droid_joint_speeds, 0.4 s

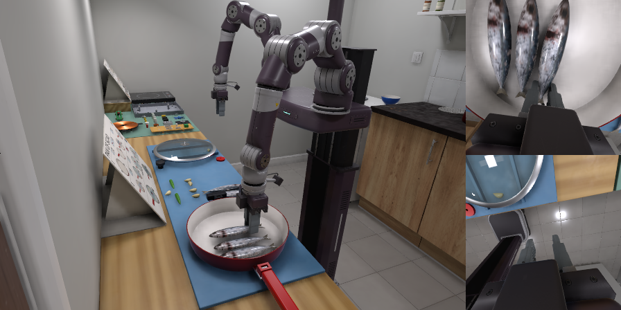R joints 60 22 37 107 0 16 -60, 219 -462 171, 0 1 -100, -1 -100 -1, 35. L joints 22 45 46 77 0 13 -22, 398 325 41, 0 0 -100, 0 -100 0, 20. Torso joints 871. Base. Camera 730 982 577, -35 -85 -39, -93 37 2

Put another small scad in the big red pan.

[0.00, 0.00, 0.00, 0.00, 0.00, 0.00, 0.00, 0.63, -0.01, 0.09, -0.01, -0.06, -0.02, -0.01, 0.03, 0.68, 0.000, 0.000, 0.000, 0.000]
